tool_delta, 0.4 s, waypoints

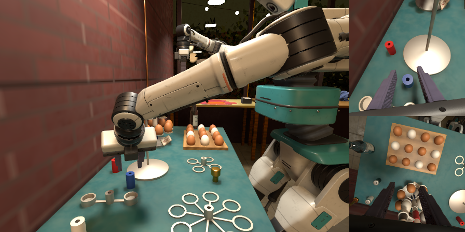R 47 31 978, 0 100 0, 0 0 -100, 56. L -140 264 520, -19 77 62, 95 0 30, 47. Base. Camera 339, 0 21 98, 100 1 0

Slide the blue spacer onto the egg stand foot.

R500500500 L468499538 B500500500
